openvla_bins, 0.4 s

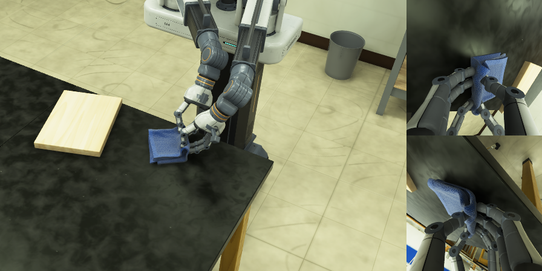R -57 -18 1652, -38 92 13, 83 27 49, 6, tips 0 -15 145, 12 10 145, -12 6 147. L -44 33 1597, -57 62 53, -81 -34 -48, 6, tips 0 17 145, 12 -6 146, -12 -8 146. Camera 1106, 7 -76 -65

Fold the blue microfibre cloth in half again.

143 118 122 128 128 128 87 128 115 129 128 140 129 128 145 129 144 123 118 128 128 128 105 128 142 129 128 111 129 128 111 129
